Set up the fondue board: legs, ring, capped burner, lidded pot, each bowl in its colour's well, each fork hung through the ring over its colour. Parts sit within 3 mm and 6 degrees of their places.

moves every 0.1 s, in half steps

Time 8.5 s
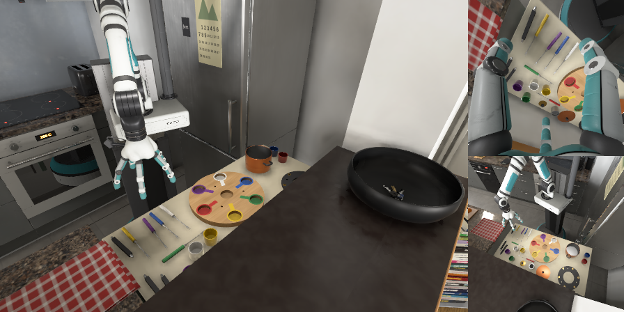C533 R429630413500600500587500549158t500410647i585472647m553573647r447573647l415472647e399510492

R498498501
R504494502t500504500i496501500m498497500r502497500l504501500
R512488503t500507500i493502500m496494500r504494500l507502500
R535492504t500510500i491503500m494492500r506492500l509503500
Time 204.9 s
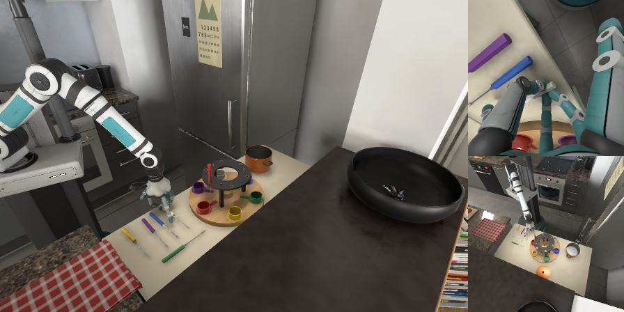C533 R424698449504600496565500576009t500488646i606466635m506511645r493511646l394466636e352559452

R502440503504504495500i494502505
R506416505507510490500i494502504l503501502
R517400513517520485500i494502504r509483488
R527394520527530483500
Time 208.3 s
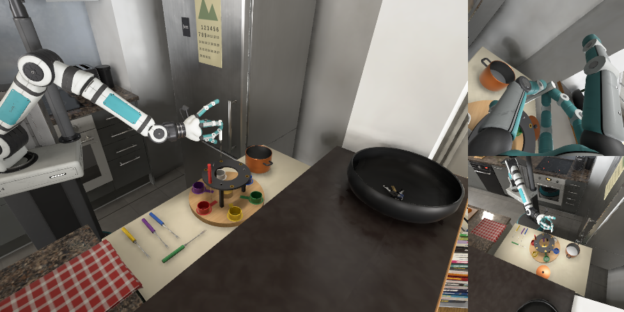C533 R484620489589507544545499411009t500488646i590470645m507510645r493510646l403469642e347554456

hold
R497502500
R497504500
R497508500
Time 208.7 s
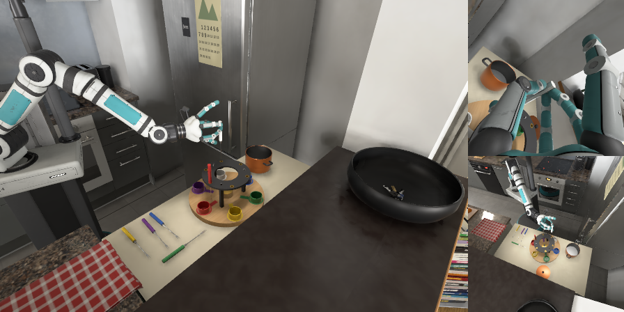C533 R484621489589507544545499410009t500487646i590470645m507510645r493510645l403469642e347554456

R498506501t500523484m495481488r504482489
hold
hold
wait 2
R497504500
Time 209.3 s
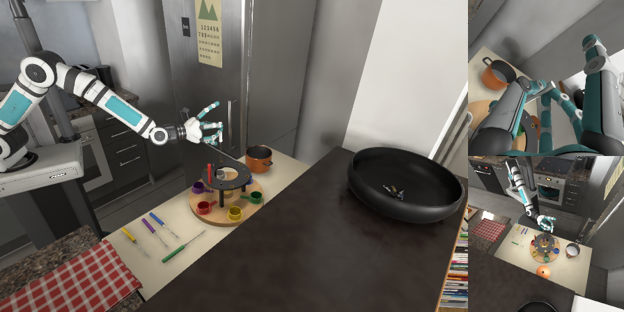C533 R485622489589507544545499411009t500487646i590470645m507510645r493510645l403469642e348555456

R496514498
R496520495503500500500m496481489r504482490
R497526492506500498500
R498546494
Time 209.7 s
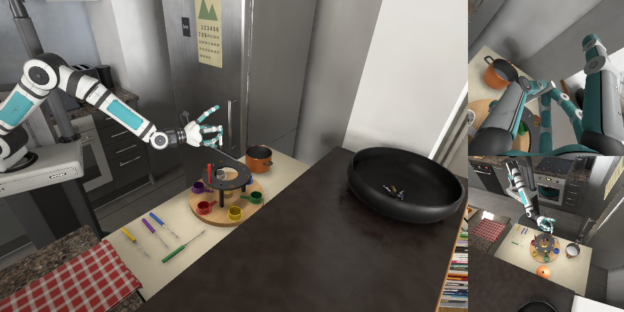C533 R484627488589505545545501411009t500487646i590470645m507510645r493510645l403469642e350557456

R498570497
R497580500
R497576500
R497554500
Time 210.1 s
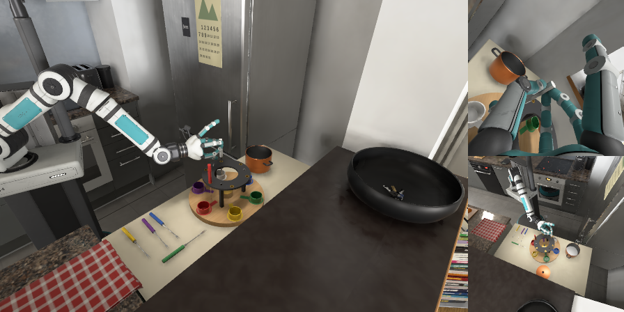C533 R485644488589505545545501411009t500487646i590470645m507510645r493510646l403469642e358566456

R496532501
R496512501t501524483m497481489r503482490
hold
hold
